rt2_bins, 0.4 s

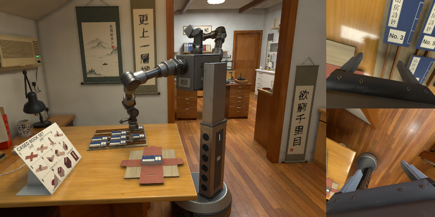R 416 -451 579, 0 0 -100, 0 -100 0, 110. L 257 545 76, 6 7 -100, 78 -62 0, 97. Base. Camera -1046 1444 706, 70 -67 -25, -69 -72 -2

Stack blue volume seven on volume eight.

0 128 128 128 128 128 128 0 201 113 127 125 131 130 29 128 128 128
